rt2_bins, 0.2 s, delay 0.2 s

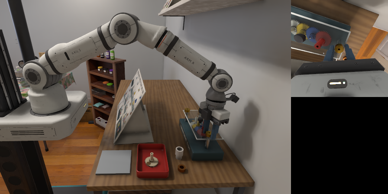R 740 -138 921, -1 1 -100, 36 -93 -1, 33. Base. Camera 459 -706 1324, 4 92 -39, 100 -4 1

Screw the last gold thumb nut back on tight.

0 128 128 128 129 129 218 178 128 128 128
